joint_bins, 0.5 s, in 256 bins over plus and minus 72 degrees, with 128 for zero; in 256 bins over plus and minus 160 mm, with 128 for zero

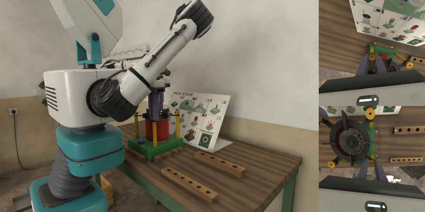R joints 137 20 -111 116 -50 72 91, 320 -46 195, 0 0 -100, -18 -98 0, 24. L joints 109 27 -93 90 107 -96 -95, 469 104 194, 0 0 -100, 37 -93 0, 24. Torso joints 320. Base. Camera -178 -694 398, 62 76 -18, 77 -64 -3

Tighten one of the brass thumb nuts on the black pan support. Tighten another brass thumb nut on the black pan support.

146 119 110 128 146 114 209 0 122 128 137 128 122 122 34 0 128 128 128 128
